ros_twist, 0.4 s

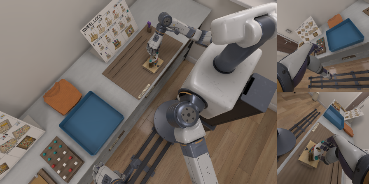R 412 -149 978, -4 0 -100, 1 100 0, 23, tips 15 28 124, 21 65 125, 4 66 125, -12 65 122, -27 68 109. L 179 568 1148, 0 0 -100, -97 -23 0, 96, tips 15 12 123, 21 -106 124, 4 -106 125, -13 -107 122, -28 -104 102. Base. Camera 126 401 1880, 22 -25 -94, -81 -59 -3

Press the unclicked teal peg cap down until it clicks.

right_twist: {linear: {x: 0.000, y: 0.000, z: -0.014}, angular: {x: 0.00, y: 0.00, z: 0.00}}
right_gripper: {position: 0.023}
right_thumb: {thumb_x: 0.000, thumb_y: 0.000, thumb_z: 0.000}
right_index: {index_x: 0.000, index_y: 0.000, index_z: 0.000}
right_middle: {middle_x: 0.000, middle_y: 0.000, middle_z: 0.000}
right_ring: {ring_x: 0.000, ring_y: 0.000, ring_z: 0.000}
right_little: {little_x: 0.000, little_y: 0.000, little_z: 0.000}
left_twist: {linear: {x: 0.000, y: 0.000, z: 0.000}, angular: {x: 0.00, y: 0.00, z: 0.00}}
left_gripper: {position: 0.096}
left_thumb: {thumb_x: 0.000, thumb_y: 0.000, thumb_z: 0.000}
left_index: {index_x: 0.000, index_y: 0.000, index_z: 0.000}
left_middle: {middle_x: 0.000, middle_y: 0.000, middle_z: 0.000}
left_ring: {ring_x: 0.000, ring_y: 0.000, ring_z: 0.000}
left_little: {little_x: 0.000, little_y: 0.000, little_z: 0.000}
cmd_vel: {linear: {x: 0.000, y: 0.000}, angular: {z: 0.000}}
